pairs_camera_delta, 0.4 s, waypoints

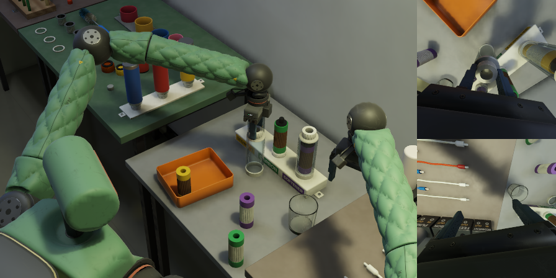R 369 117 1484, 2 76 65, -81 -37 45, 110. L 154 -26 1893, 2 76 65, 42 -59 68, 43. Camera 1292, -2 -76 -65

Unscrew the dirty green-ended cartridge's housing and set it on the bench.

R: position x=+0 y=+0 z=+0 rotation rx=+0.0 ry=-0.1 rz=+0.0 | L: position x=+1 y=+0 z=+0 grip=+14
